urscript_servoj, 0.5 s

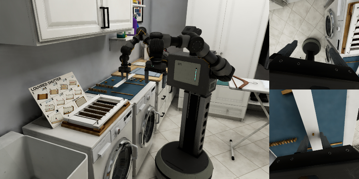R joints 20 129 -53 124 -48 16 84, 207 -614 112, 0 0 -100, -37 93 0, 39. L joints 132 -16 -148 45 -75 76 139, 605 59 335, 0 0 -100, 0 -100 0, 110. Torso joints 689. Base. Camera 1411 668 692, -67 -64 -37, -69 72 0
servoj([0.3461, 2.2463, -0.9165, 2.1640, -0.8370, 0.2836, 1.4739]) # right
rq_move(165) # right
servoj([2.3117, -0.2878, -2.5751, 0.7938, -1.3076, 1.3257, 2.4295]) # left
rq_move(0) # left
set_torso([0.689])
set_base([0.000, 0.000, 0.0000])

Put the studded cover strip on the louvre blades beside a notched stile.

servoj([0.3443, 2.2403, -0.9206, 2.1539, -0.8356, 0.2847, 1.4664]) # right
rq_move(183) # right
servoj([2.3193, -0.2845, -2.5703, 0.8137, -1.2719, 1.3194, 2.4694]) # left
set_base([0.002, 0.000, 0.0882])
